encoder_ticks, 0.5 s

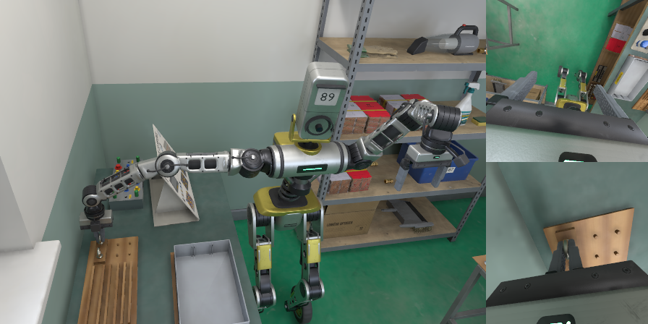R joints 57 98 -124 31 155 -66 96, 47 -789 51, 0 0 -100, 0 100 0, 8. L joints 152 13 -135 55 -30 110 -152, 437 160 518, 0 0 -100, 0 -100 0, 110. Torso joints 404. Base. Camera 1127 -540 1109, -80 22 -56, 21 97 7
2695,3160,640,2401,3806,1300,3142,8,3781,2195,516,2673,1706,3301,317,110,404,0,0,2048

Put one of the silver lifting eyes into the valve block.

2735,3272,769,2543,3601,1307,2754,0,3781,2196,516,2674,1706,3301,317,110,404,0,0,2048
